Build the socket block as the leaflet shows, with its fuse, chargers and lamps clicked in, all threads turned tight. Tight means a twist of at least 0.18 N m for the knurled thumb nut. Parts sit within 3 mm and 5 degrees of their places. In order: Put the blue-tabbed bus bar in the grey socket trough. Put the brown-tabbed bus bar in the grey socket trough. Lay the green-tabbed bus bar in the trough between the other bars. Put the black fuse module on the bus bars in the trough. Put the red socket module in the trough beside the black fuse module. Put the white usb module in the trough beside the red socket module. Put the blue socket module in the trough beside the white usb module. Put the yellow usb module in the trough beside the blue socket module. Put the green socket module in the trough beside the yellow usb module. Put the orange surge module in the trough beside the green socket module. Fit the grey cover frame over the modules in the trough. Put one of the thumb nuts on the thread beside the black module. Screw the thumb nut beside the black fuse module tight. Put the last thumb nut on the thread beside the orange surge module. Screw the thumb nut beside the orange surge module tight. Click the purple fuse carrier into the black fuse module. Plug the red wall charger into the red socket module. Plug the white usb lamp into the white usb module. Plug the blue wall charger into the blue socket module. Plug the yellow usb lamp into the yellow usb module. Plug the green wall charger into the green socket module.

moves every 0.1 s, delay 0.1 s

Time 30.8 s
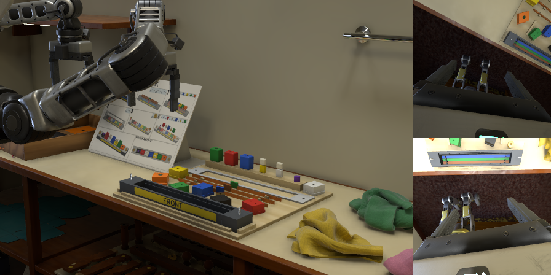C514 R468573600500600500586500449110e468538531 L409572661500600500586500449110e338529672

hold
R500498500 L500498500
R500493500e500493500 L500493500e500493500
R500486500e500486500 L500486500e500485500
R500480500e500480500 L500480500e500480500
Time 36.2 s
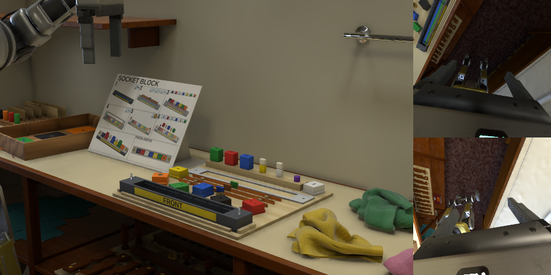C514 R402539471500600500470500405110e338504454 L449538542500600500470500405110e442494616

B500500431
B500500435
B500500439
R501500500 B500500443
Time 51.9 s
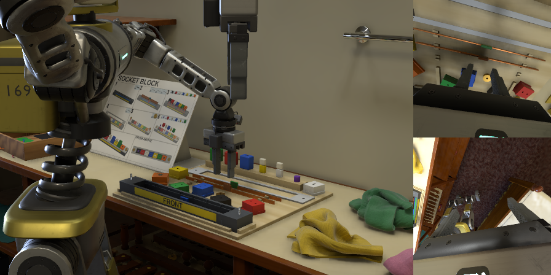C514 R509539458500600500499500400110e450503423 L513633659501600500574500432040e452540674

L505501506500500500500
hold
L500500500
hold
L500502500
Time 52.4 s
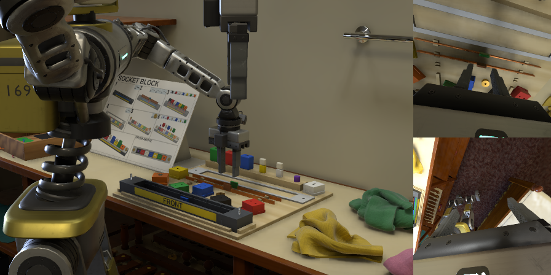C514 R509539458500600500499500400110e450503423 L515633662500600500573500432040e455541674

L500514500
L499526500500500501500
L499522499
L500512500
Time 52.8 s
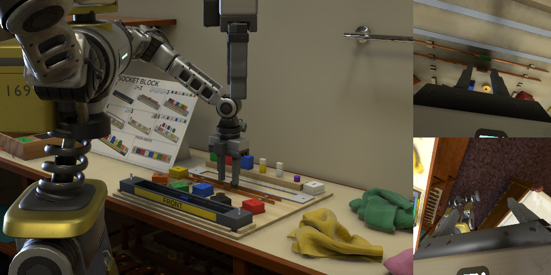C514 R509539458500600500499500400110e450503423 L515640662499600500573500432040e457542674

L500504500
hold
hold
L500500500500500500480
hold
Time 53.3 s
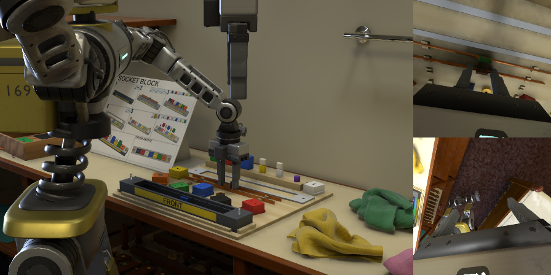C514 R509539458500600500499500400110e450503423 L515642662500600500573500432040e459544673

hold
hold
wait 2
L500492500
L499484500
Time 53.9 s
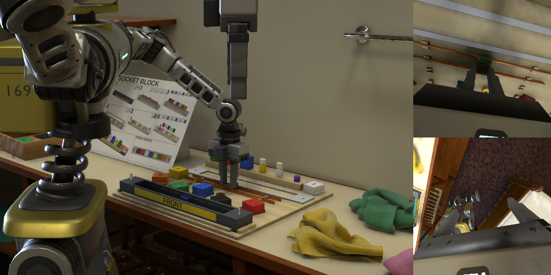C514 R509539458500600500499500400110e450503423 L515642662500600500574500432025e459544673

L496479496
L491479489
L481483478
L472487469
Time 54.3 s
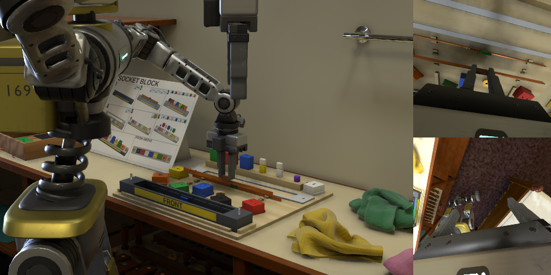C514 R509539458500600500499500400110e450503423 L513634660500600500573500432025e454541674

L468492464
L467495463
L466498463
L466500463
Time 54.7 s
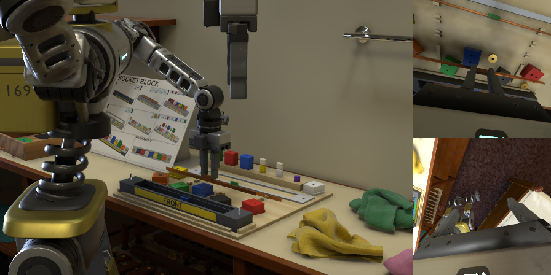C514 R509539458500600500499500400110e450503423 L500630645500600500574500432025e446538675

L467502463
L470503466
L478504475
L486504484
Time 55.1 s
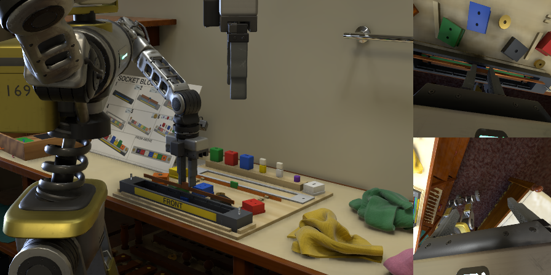C514 R509539458500600500499500400110e450503423 L485631630500600500573500432025e444537675

L493503493
L498501498
hold
hold
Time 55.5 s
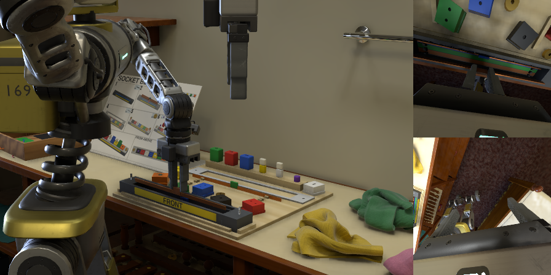C514 R509539458500600500499500400110e450503423 L481632625500600500574500432025e446538675

L501511501
L501521501500501500500
L500518500
L500510500
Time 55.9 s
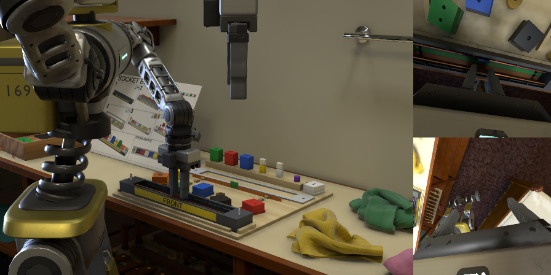C514 R509539458500600500499500400110e450503423 L482638626500600500573500432025e449540675

L500506500
L500506500
hold
L500501500
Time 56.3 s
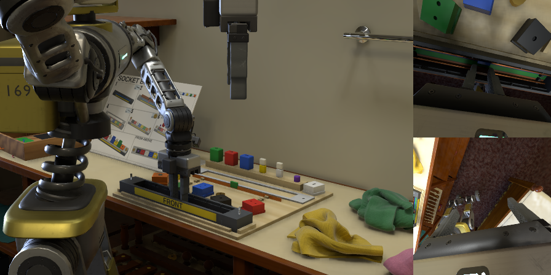C514 R509539458500600500499500400110e450503423 L482641626500600500573500432025e451542674

hold
hold
L500500500500500500512
hold
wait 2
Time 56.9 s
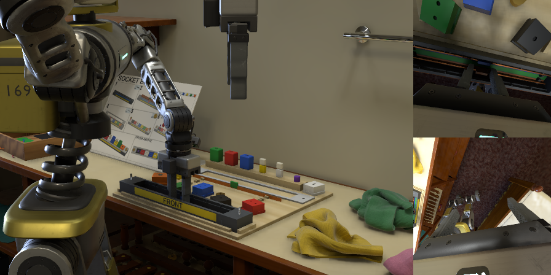C514 R509539458500600500499500400110e450503423 L482641626500600500573500432037e451542674

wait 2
L500496500
L500492500
L500489500
L501488501
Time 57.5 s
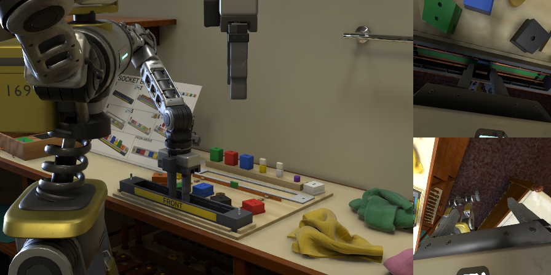C514 R509539458500600500499500400110e450503423 L482639626500600500573500432037e450542675

L504489505498500501500
L509491510497500503503
L517494519494500506500
L524496528491500509500
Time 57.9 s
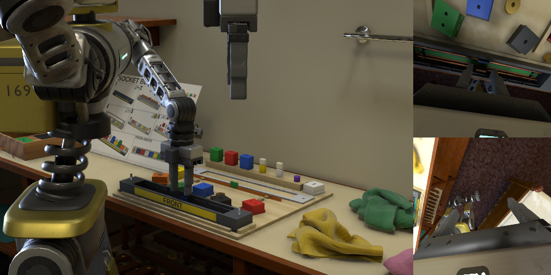C514 R509539458500600500499500400110e450503423 L484634628498600498573500432040e447539675

L529496532490500509500
L530497532489500509500
L530498532489500510500
L530498533489500510500
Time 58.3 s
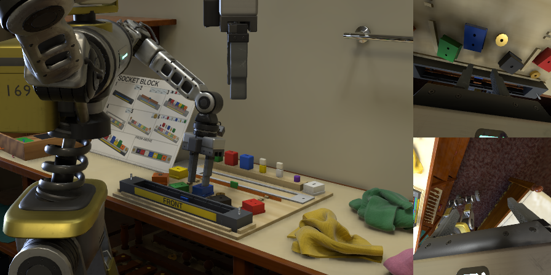C514 R509539458500600500499500400110e450503423 L495633641484597484573500432040e449539675

L530499533489500510500
L530500533490500509500
L527500530491500508500
L523500527492500508500e541516484
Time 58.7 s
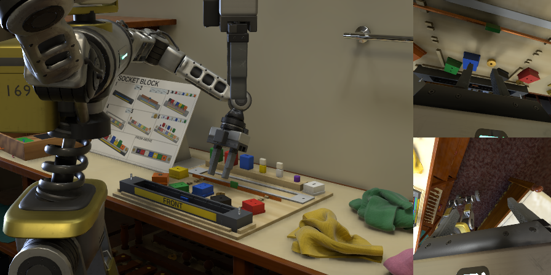C514 R509538458500600500499500400110e450503423 L509632655470590468573500432040e464546672

L519500522494500506500e538515483
L515500517496500504500e530513483
L508501511498500503500
hold
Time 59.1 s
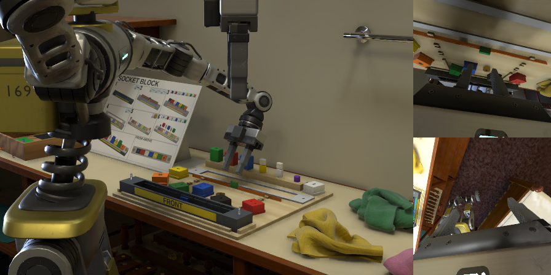C514 R509538458500600500499500400110e450503423 L518632664461582458573500432040e481553663

L500500502
hold
hold
L500514501
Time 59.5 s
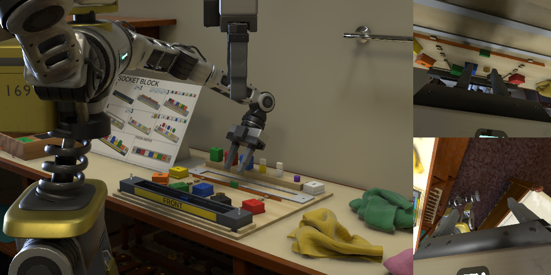C514 R509539458500600500499500400110e450503423 L518632665461582458573500432040e481553663

L500526501
L500523500
L500512501
hold
